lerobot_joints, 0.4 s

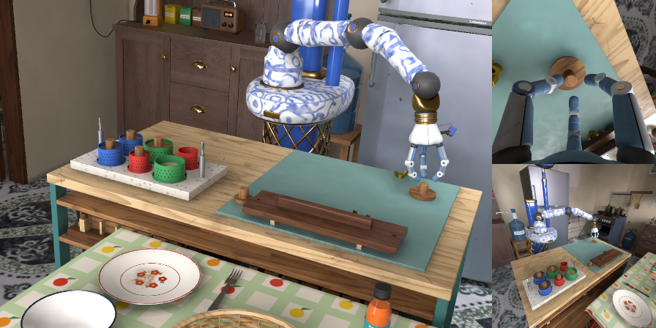R joints -69 73 -30 43 34 58 28, 418 593 71, 10 18 -98, 94 31 16, 39, tips 0 -27 147, 24 14 147, -24 14 146. Torso joints 568. Base. Camera 2034 784 698, -84 -39 -38, -44 90 6
{"j1.pos": -69.2, "j2.pos": 72.7, "j3.pos": -30.4, "j4.pos": 42.7, "j5.pos": 33.9, "j6.pos": 58.5, "j7.pos": 27.8, "grip.pos": 27, "thumb_x.pos": 0.0, "thumb_y.pos": -27.4, "thumb_z.pos": 146.8, "index_x.pos": 23.7, "index_y.pos": 13.5, "index_z.pos": 146.9, "middle_x.pos": -24.0, "middle_y.pos": 13.8, "middle_z.pos": 146.3, "t1.pos": 567.5, "forward.pos": 0.0, "left.pos": 0.0, "turn_left.pos": 0.0}

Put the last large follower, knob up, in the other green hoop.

{"j1.pos": -69.7, "j2.pos": 73.8, "j3.pos": -29.5, "j4.pos": 45.5, "j5.pos": 34.2, "j6.pos": 54.0, "j7.pos": 26.8, "grip.pos": 28, "thumb_x.pos": 0.0, "thumb_y.pos": -26.6, "thumb_z.pos": 146.9, "index_x.pos": 24.1, "index_y.pos": 13.9, "index_z.pos": 146.9, "middle_x.pos": -23.4, "middle_y.pos": 13.6, "middle_z.pos": 146.3, "t1.pos": 567.6, "forward.pos": 0.0, "left.pos": 0.0, "turn_left.pos": 0.0}
